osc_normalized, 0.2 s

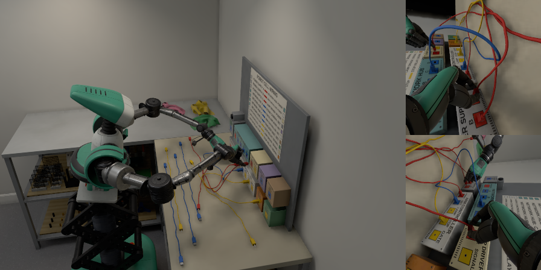R 698 -154 169, 71 0 -70, 1 100 0, 5, tips 11 30 125, 16 55 126, 7 45 64, -10 43 57, -22 41 52. L 699 118 42, 71 0 -70, 0 100 0, 4, tips 15 -33 124, 16 -59 126, 7 -45 64, -10 -43 57, -22 -41 52. Base. Camera 248 -1470 1091, 17 86 -48, 98 -19 -1

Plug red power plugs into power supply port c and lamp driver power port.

[0.000, 0.000, 0.000, 0.000, 0.000, 0.000, 0.99, 0.000, 0.000, 0.000, 0.000, 0.000, 0.000, 0.000, 0.000, 0.000, 0.000, 0.000, 0.000, 0.000, 0.000, 0.000, 0.003, 0.006, 0.001, -0.001, 0.007, 0.000, 1.00, 0.000, 0.000, 0.000, 0.000, 0.000, 0.000, 0.000, 0.000, 0.000, 0.000, 0.000, 0.000, 0.000, 0.000, 0.000, 0.000, 0.000, 0.000]
